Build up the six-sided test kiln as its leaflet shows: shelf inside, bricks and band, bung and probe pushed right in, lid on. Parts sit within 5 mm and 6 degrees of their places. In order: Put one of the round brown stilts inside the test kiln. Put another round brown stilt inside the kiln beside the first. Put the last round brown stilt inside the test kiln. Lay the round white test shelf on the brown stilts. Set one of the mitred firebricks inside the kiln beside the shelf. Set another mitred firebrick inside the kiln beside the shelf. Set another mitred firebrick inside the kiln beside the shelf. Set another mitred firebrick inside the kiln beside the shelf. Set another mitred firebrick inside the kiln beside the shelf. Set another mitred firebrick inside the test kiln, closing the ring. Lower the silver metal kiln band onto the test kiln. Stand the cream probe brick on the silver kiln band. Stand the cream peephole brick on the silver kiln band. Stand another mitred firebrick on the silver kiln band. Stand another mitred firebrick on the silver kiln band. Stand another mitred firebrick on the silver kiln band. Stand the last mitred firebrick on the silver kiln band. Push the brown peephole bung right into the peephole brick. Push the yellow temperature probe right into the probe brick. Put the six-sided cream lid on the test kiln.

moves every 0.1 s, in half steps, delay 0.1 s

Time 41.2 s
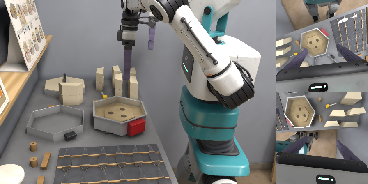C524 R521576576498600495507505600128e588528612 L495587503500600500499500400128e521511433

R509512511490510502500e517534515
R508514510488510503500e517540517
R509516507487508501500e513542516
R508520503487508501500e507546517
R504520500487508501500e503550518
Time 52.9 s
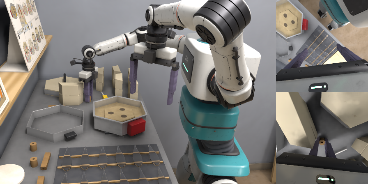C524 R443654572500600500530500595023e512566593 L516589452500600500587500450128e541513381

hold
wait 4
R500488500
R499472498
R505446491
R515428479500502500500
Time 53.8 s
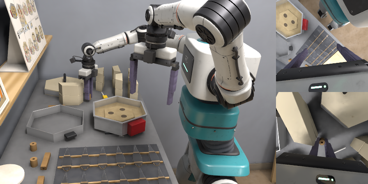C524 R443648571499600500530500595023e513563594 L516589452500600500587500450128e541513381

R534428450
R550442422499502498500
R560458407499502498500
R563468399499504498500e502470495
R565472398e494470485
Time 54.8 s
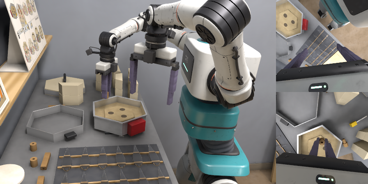C524 R474627524499600501535500594023e512547588 L517589452500600500587500450128e541513381

R526516457
R510524483
R503518497
hold
hold
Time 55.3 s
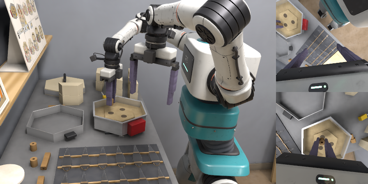C524 R478631518500600500535500594023e510548585 L516589452500600500587500450128e541513381

R501506502
R501516504
R501530504
R503536501
R502534499
R500528500
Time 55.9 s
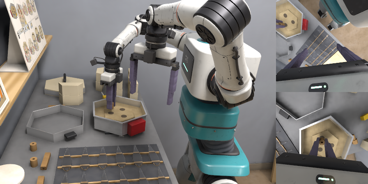C524 R478637519500600500535500594023e509552585 L516589452500600500587500450128e541513381

R498522501
R498514501
hold
hold
hold
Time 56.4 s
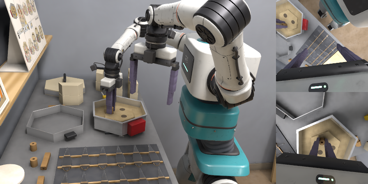C524 R478641519500600500535500594023e508554585 L517589452500600500587500450128e541513381

hold
R500500500500502500516
hold
hold
hold
R500498500
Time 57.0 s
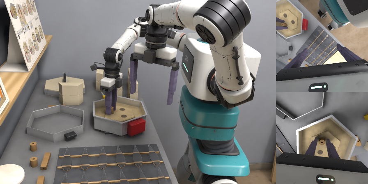C524 R478641519500600500536500593039e508554585 L516589452500600500587500450128e541513381

R500488500
R499474498498498501500e504482500
R493452492499496503500
R481436484498492505506
R453450458493482516500
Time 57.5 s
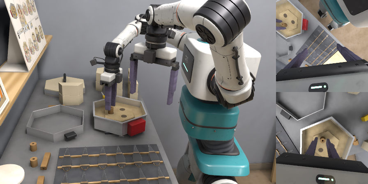C524 R476631517497600499532502595039e509549585 L517589452500600500587500450128e541513381

R427476432491470525500
R414500420490464530500
R408516416491464532500
R408522416492464533500e475518448
R407522414495464536500
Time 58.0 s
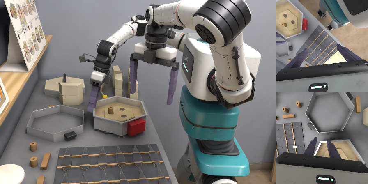C524 R453631496474595486499514599045e503552572 L516589452500600500587500450128e541513381

R408522416496464538500
R410522415499466539500
R409522418500468539500
R411520419500468539500
R421518428502472536500
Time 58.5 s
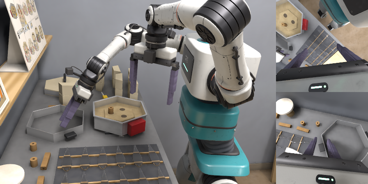C524 R429637473449582473464508593045e497561555 L516589452500600500587500450128e541513381

R438516443503480529500
R457516463501488519500
R475516482
R489512494500500504500
hold
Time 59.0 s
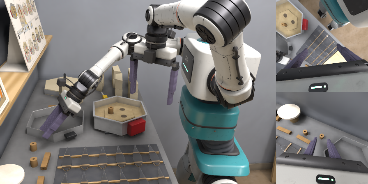C524 R418641464441574469454500589045e497567545 L516589452500600500587500450128e541513381

R498500501
hold
R498502501
R495508498
R491518493502498499500
R481530486
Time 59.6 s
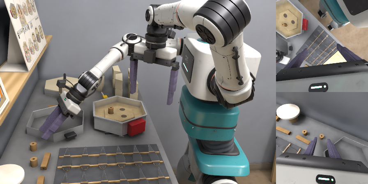C524 R417642464440574469454500589045e497569544 L517589452500600500587500450128e541513381

R474538483
R472538483
R475532486
R483522490
R489514494
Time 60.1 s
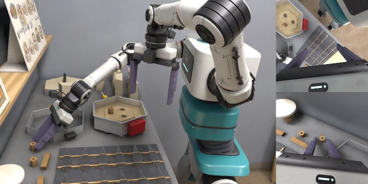C524 R411651460441575469453500588045e499578533 L516589452500600500587500450128e541513381

R493506499
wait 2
R500500500500500500460
R500500500500500500460
R500500500500500500460
hold
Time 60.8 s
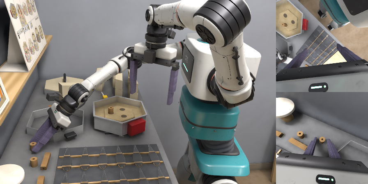C524 R410653459441574469453500588045e499579532 L516589452500600500587500450128e541513381

R500500500500500500460
R500500500500500500476
hold
hold
R506490504
R516478509
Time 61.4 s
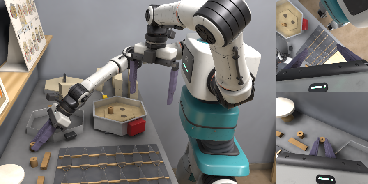C524 R410652459441574469453500588022e499578533 L516589452500600500587500450128e541513381

R531460518
R547442526
R562430536501502497500
R575426541500508496500
R587436549501516493500
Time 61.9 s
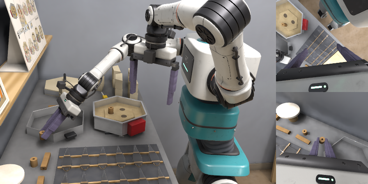C524 R422638466440574470455500589022e497562551 L516589452500600500587500450128e541513381

R595452559503526490500
R600474566502538488500
R603490569504546488500
R606500570504550490500e507468501
R606502571503554492500
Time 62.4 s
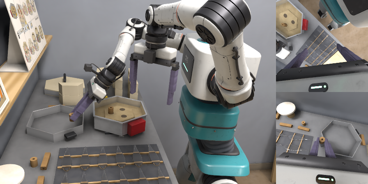C524 R449629483440579490485501599022e500550560 L516589452500600500587500450128e541513381

R607502573505554496500
R605502572504554500500
R605502572506554504500
R604500570507554506500
R594500561506546509500e500480452
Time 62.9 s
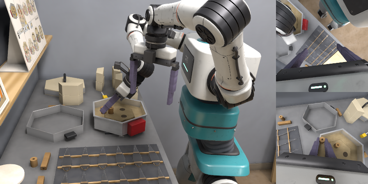C524 R478629503442579521534499594022e500548555 L516589452500600500587500450128e541513381

R577500551504538509500e507462448
R554500537505528507500e506470457
R533500523503518503500e505482470
R515500511 L500500500
hold
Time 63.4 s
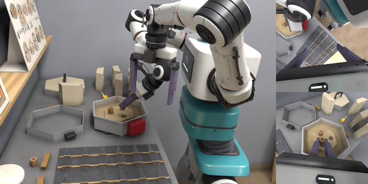C524 R493629513445574538557500582022e501541546 L516589452500600500587500450128e541513381

hold
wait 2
R502500499
hold
R502502499
hold
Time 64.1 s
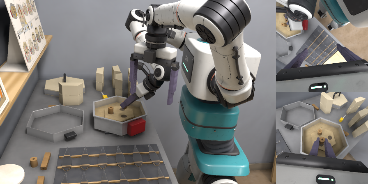C524 R493629513445574539558500582022e501542546 L517589452500600500587500450128e541513381

hold
hold
R501508502
R501516504
R503528501
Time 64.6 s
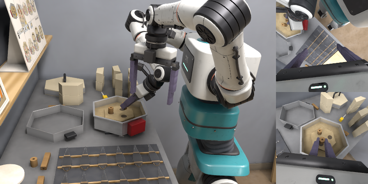C524 R494631514446574539558500582022e501543545 L517589452500600500587500450128e541513381

R502536499
R500534500
R500526500
R500518500
R500514500
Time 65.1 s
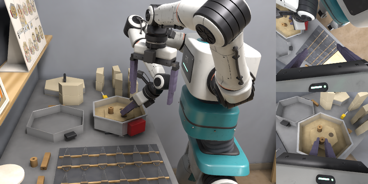C524 R494639514445574539558500582022e499548543 L517589452500600500587500450128e541513381

hold
hold
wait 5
R500498500500502500516
hold
hold
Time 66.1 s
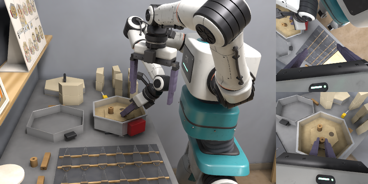C524 R494640514446575539558500581022e499548542 L517589452500600500587500450128e541513381

hold
hold
hold
R500494500 L493504499500502500460
R500482500 L482510499501504502460
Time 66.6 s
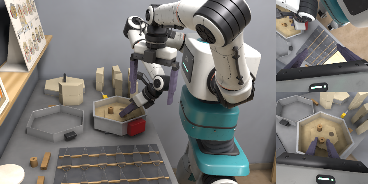C524 R494639514446574539558500581038e499548543 L516589452500600500586500450128e541513381

R497462508499498498500 L464520495499510503460
R495440519499498496500 L441532492498516505500
R489436548494500491500 L418546488499520507460e464524506
R481448581490500485500 L402556486499524507460e458528508
R477460604485500480500 L393560487497526510477e451532513
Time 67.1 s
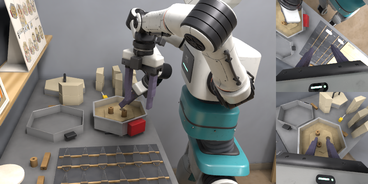C524 R492626521449578536557500582038e505537565 L501598449496600499579502438057e532519382

R478470612485502478500 L389560486496526510500e450534516
R478472612485502478500 L390560484496526510500e453536517
R476472611487500477500 L390560484496528510500e454538521
R476472611487500479500 L390560484496528510500e453540523
R476472613487500479500 L388560485494526511500e454542525
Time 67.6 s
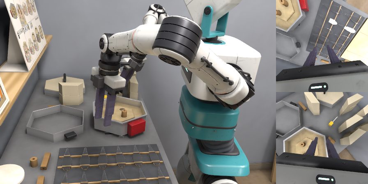C524 R485618551467592523557500582038e534542608 L471615445489599498560505420044e518529387

R476472613487500477500 L387560483494526511500e455544529
R476472611487500477500 L388560485493528509500e457548532
R478470610487500479500 L388560485493528509500e457552537
R478470610487502479500 L388560485494526511500
R479472603488502481500 L395556486494524511500
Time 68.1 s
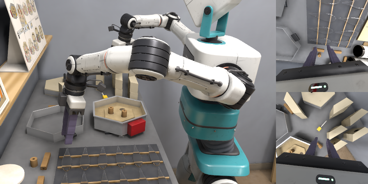C524 R479609582487599508557501582038e550550618 L441632441481598495538503407044e506544397

R480476590491500482500 L408548490493522509500
R485480571492498486500 L428536492494518507500
R490486545496500491500 L453522495498512505500
R494492524500500496500 L473510498500506504500
hold
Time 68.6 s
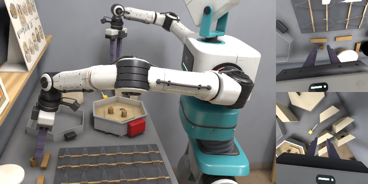C524 R475604601500600499558501582038e547550617 L422642438476597495522500402044e500555405

hold
L498500501
R498500501
hold
L498506501
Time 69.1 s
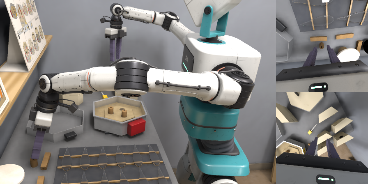C524 R475604602500600500558500582038e547550617 L421642438475597495522500402044e500555405

L496518501
L492532501
L489544500
L489544500
L491532499
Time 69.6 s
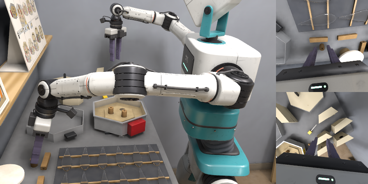C524 R474604602500600500558500582038e547550617 L419650438475597495522500402044e498562409

L495518498
L497506499
hold
hold
L500500500498500501460
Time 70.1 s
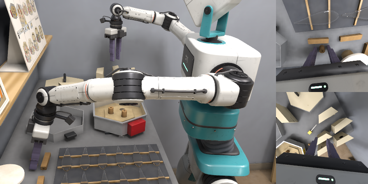C524 R475604602500600500558500582038e547550617 L418654438475597495522500402044e498564409

L500500500498500501460
L500500500500500500460
hold
L500500500500500500464
L500500500
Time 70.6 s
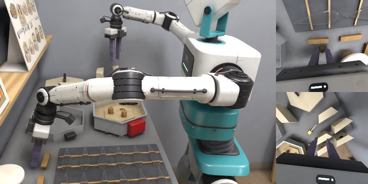C524 R475604602500600500558500582038e547550617 L418654438475597494522500402022e498563410

hold
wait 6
L507488501
L517472504
L531448507
L548430513500502500500e519432467
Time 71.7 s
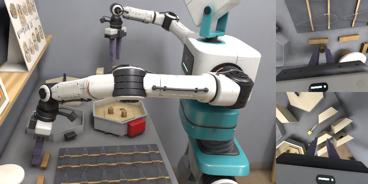C524 R474604602500600500558500582038e547550617 L422648439474596494522500402022e499558406

L565420532501508497500e523424471
L577424553500516496500
L579448578500526494500
L580474597500532494500
L577490607500536494500
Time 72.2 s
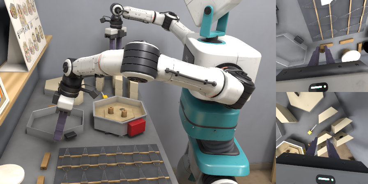C524 R475604602500600500558500582038e547550617 L441631456475597499503499400022e504542402

L574496610500538496500
L573498611501540497500e493488546
L572500609501540497500e493488552
L574498608501538497500
L574498608502538499500
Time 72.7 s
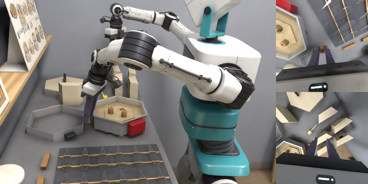C524 R475604602500600500558500582038e547550617 L462631486479598507467499406022e502539416

L572500609503540501500
L572500609503538501500
L572500609503538501500e499504574
L571498607503538501500e504502574
L565498597503534501500e506506569
